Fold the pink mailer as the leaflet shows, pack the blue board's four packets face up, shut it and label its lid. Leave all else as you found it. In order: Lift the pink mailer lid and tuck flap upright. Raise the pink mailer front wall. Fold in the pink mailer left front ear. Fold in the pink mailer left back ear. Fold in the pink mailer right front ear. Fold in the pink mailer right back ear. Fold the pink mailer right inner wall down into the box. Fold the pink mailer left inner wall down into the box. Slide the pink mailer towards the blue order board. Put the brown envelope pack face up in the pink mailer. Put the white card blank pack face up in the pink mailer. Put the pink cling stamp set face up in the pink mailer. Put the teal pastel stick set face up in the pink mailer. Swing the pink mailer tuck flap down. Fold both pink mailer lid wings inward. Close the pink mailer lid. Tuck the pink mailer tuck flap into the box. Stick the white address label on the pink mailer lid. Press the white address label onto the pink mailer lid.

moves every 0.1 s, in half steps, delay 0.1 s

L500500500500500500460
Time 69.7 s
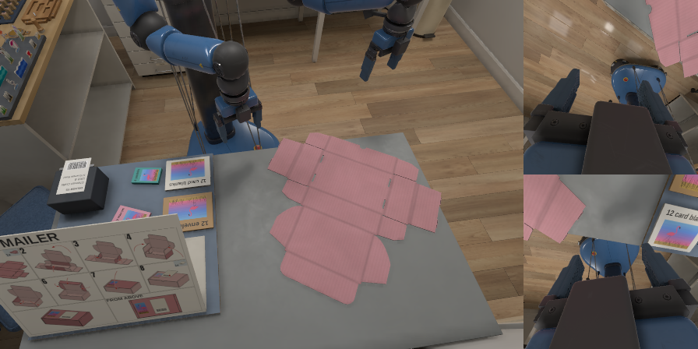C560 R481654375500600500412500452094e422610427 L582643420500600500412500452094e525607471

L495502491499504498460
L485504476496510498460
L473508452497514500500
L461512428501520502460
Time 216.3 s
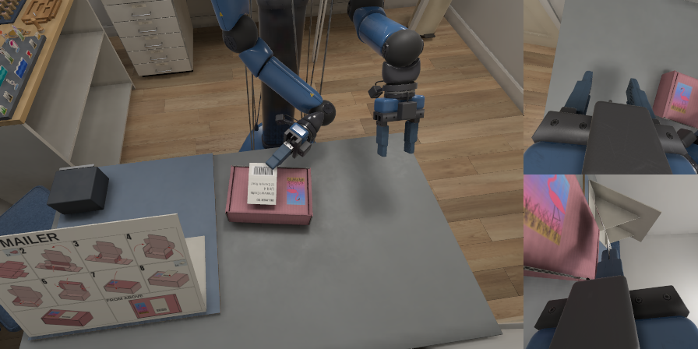C560 R500662350431510428500401486000e483615429 L577641346508576436401501488056e573617461

R500530500
R500522500
R498514501
R500508500
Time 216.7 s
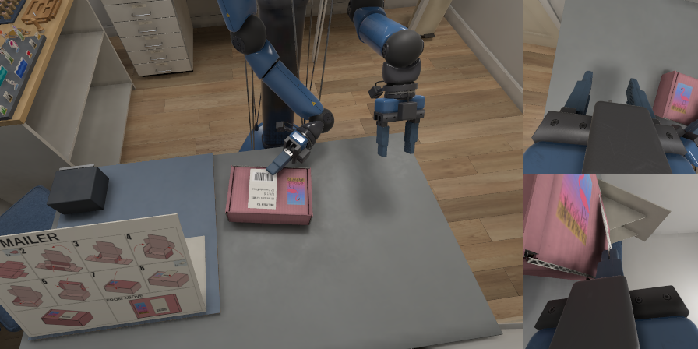C560 R501669350431510428500401486000e488614426 L577641346508576436401501488056e573617461

hold
R500500500
hold
hold
R500496500500500500510
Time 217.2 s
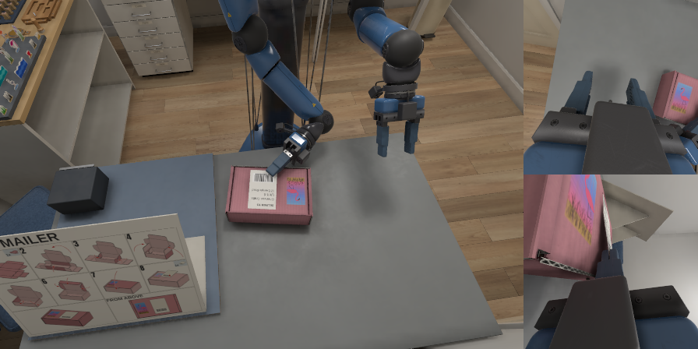C560 R501670350431511428500401486000e489613425 L577641346508576436401501488056e573617461

R500494500500500500512
hold
hold
hold
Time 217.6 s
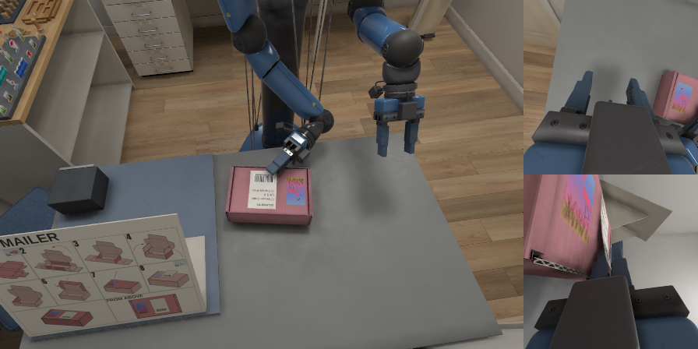C560 R501669350431511428500401486012e488614426 L577641346508576436401501488056e573617461

R500498500504500499508
R500492500522500498500
R498490501540500498500
R500490503550498498500
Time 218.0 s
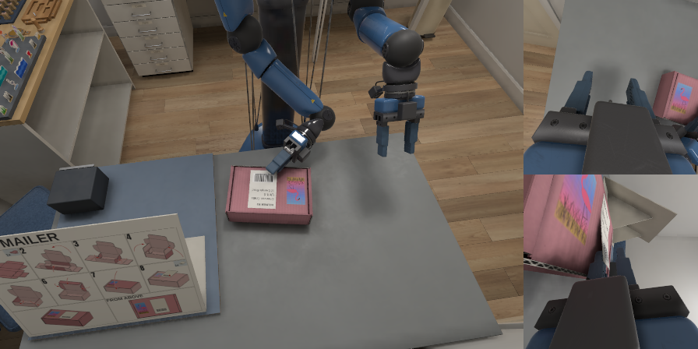C560 R500668350431520430499403474020e485614427 L577641346508576436401501488056e573617461

R500496503553500498500
R499500506551500499500
R502502509547500497500
R503500516534500498500
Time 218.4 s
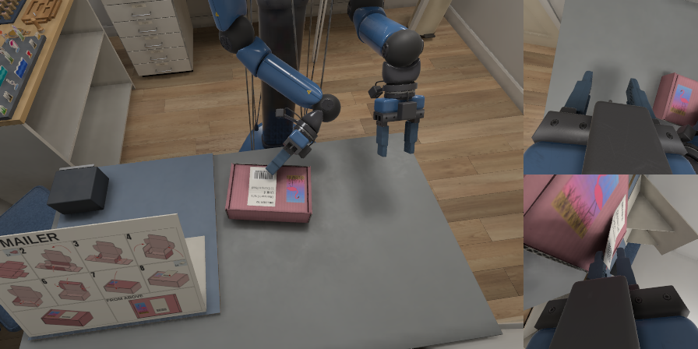C560 R500668351432547443497421439020e479616430 L577641346508576436401501488056e573617461

R502500522518500500500
R500500528511500501500
R499498527508504494516
R496492511498524460500
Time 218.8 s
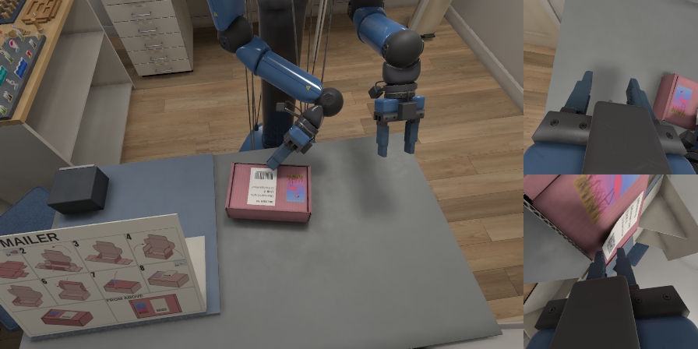C560 R501668356433556451496431428020e478616431 L577641346508576436401501488056e573617461

R492484491490548425500
R489490478490564412500
R488502473495572416500
R490512475504576424500
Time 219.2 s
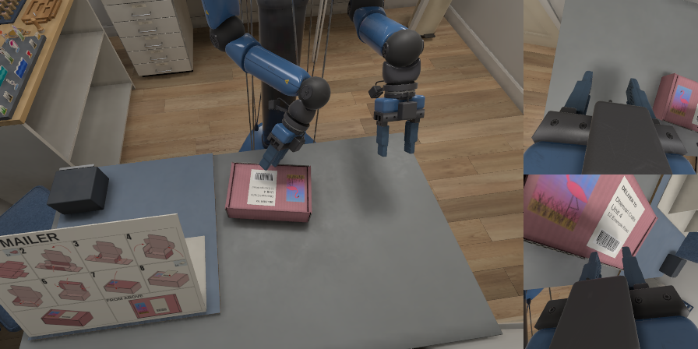C560 R499666354457585469435447446036e473617433 L577641346508576436401501489056e573617461

R491518476511576431500
R492520481517574442500
R494522487520566452500
R498528494514538473500
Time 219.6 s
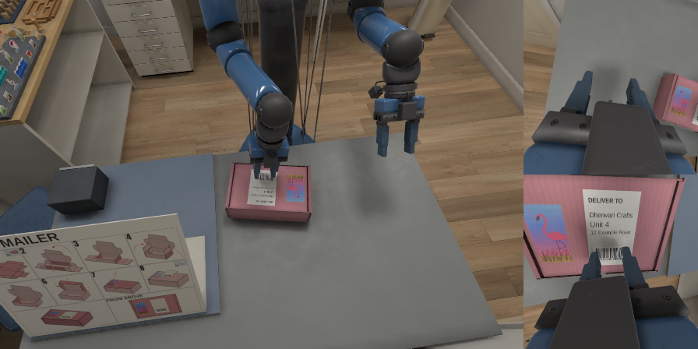C560 R497670349493599493400492494036e471616428 L577641346508576436401501488056e573617461

R502528499505512491500
R501518502
hold
R500498500 L502500499
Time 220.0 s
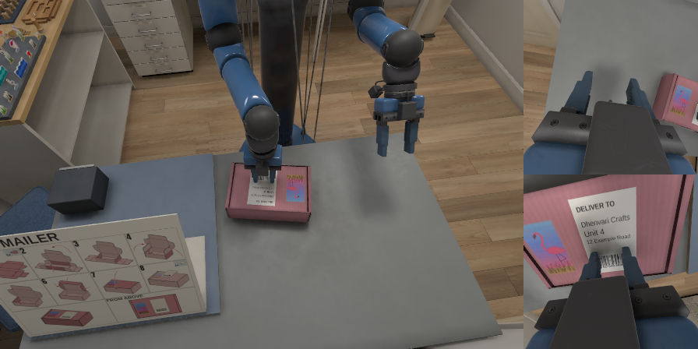C560 R497674348500600497400500506036e471616425 L577641346508576436401501488056e573617461

R499490493
R499488464
R497494443
R498506457
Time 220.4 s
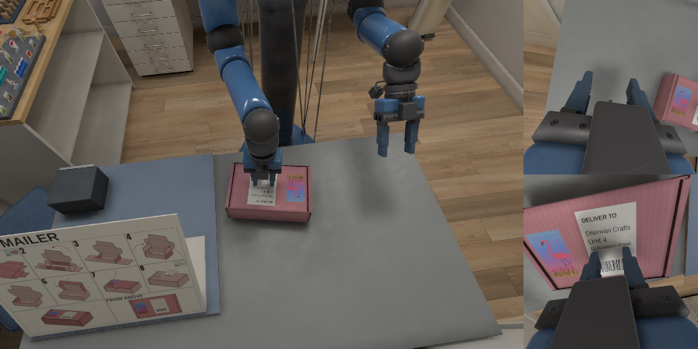C560 R496672343500600497400500505036e472616422 L577641346508576436401501488056e573617461

R500514482
R500512497
R498508501
R500498500500500500500
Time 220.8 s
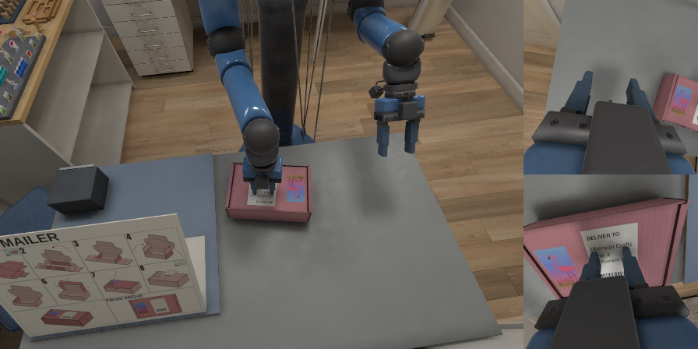C560 R496674339500600497400500505036e473614417 L577641346508576436401501488056e573617461

R499488493
R499486464
R497494443
R498506457
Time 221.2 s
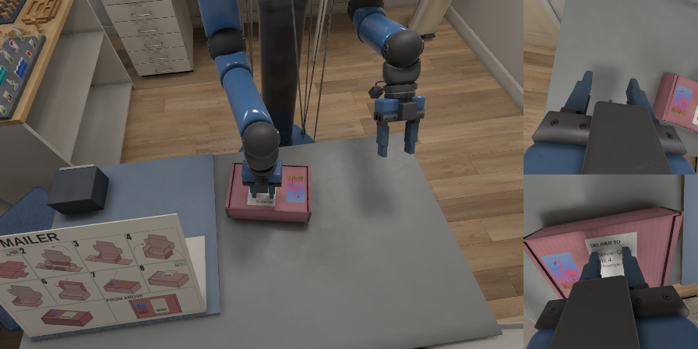C560 R496672333500600497400500505036e474613414 L577641346508576436401501488056e573617461

R499516483
R500512497
R498508501
hold
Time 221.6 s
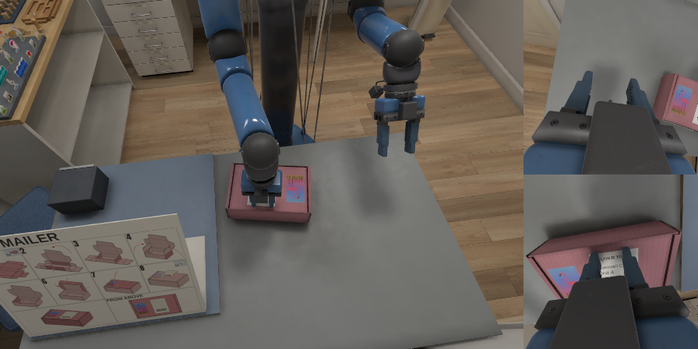C560 R496673329500600497400500505036e475611408 L577641346508576436401501488056e573617461

hold
R500496503
R500480503500500500534
R500458500
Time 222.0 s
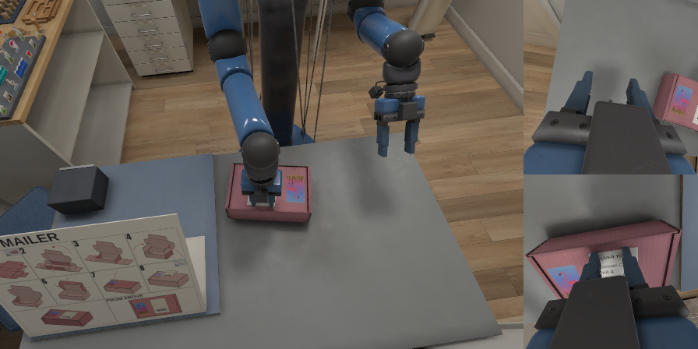C560 R496673329500600497400500505036e475611408 L577641346508576436401501488056e573617461

R499446508500500500540
R495444541500500500540
R490450576500500500530
R488470580
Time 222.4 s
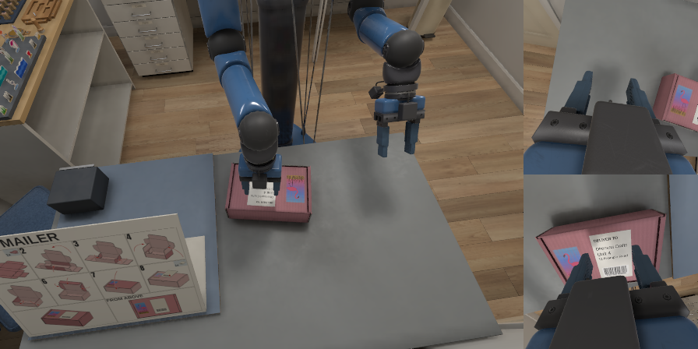C560 R495661335500600497400500505072e474613411 L577641346508576436401501488056e573617461

R491488567
R495496538
hold
hold
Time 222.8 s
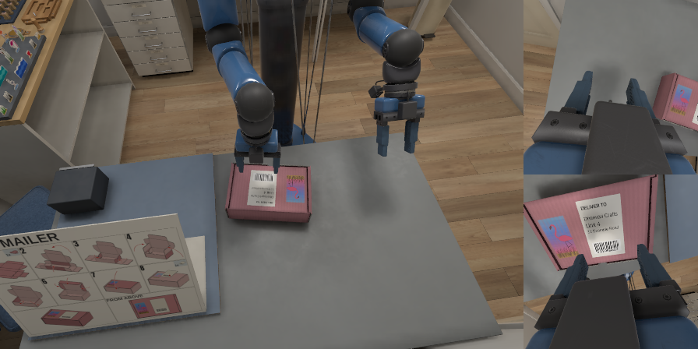C560 R494658347500600496400500505080e471616424 L577641346508576436401501488056e573617461

hold
hold
hold
hold
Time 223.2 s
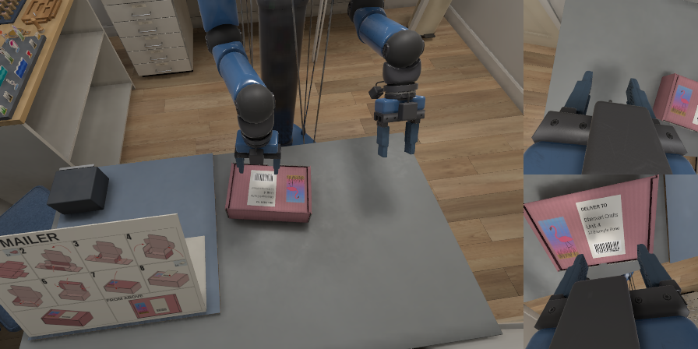C560 R494658346500600497400500505080e471616423 L577641346508576436401501488056e573617461

hold
hold
L500500500
hold
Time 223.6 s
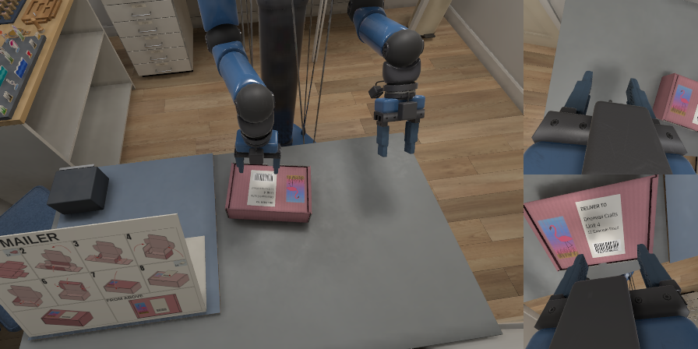C560 R494658347500600497400500505080e471616423 L577641346508576436401501488056e573617461

hold
hold
hold
hold
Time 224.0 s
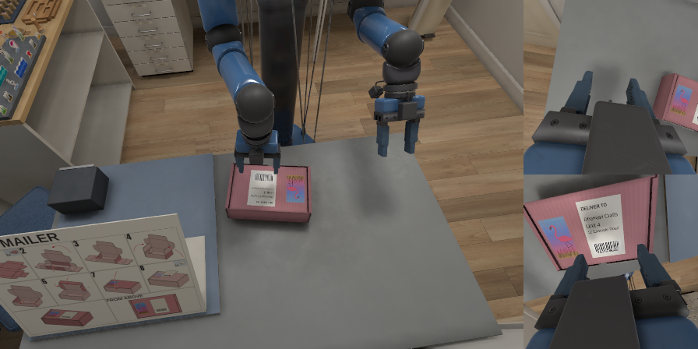C560 R494658347500600497400500505080e471616423 L577641346508576436401501488056e573617461

hold
hold
hold
hold
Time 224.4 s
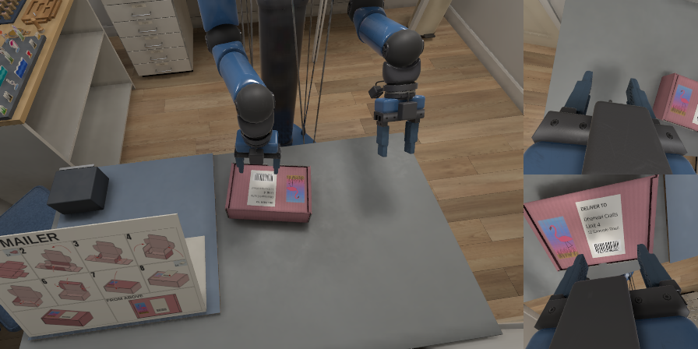C560 R494658347500600497400500505080e471616423 L577641346508576436401501488056e573617461

done
